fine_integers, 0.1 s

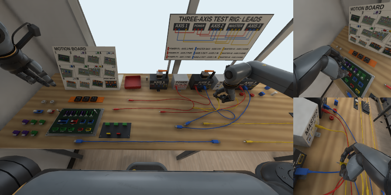R 525 -454 56, 21 31 -93, -36 -86 -36, 0, tips 14 37 107, 25 56 110, 6 45 64, -14 43 56. L 421 401 284, -2 -25 -97, -41 -88 23, 20, tips 16 -28 124, 25 -65 124, 6 -65 124, -13 -41 66. Base. Camera 126 1 558, 62 0 -78, 1 -100 0
52525,-45358,5604,-27236,5728,-2019,0,1420,3676,10696,2471,5577,10951,560,4531,6383,-1355,4272,5642,42147,40091,28358,28254,-6131,561,1973,1634,-2839,12399,2512,-6460,12432,560,-6464,12432,-1315,-4069,6631,0,0,0

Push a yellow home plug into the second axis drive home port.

52735,-45804,5574,-27592,5624,-2118,51,1629,4096,10501,2464,5151,10694,560,4532,6372,-1365,4267,5650,42146,40095,28356,28254,-6130,562,1968,1643,-2848,12400,2546,-6528,12436,560,-6531,12442,-1337,-4077,6582,-1,0,2
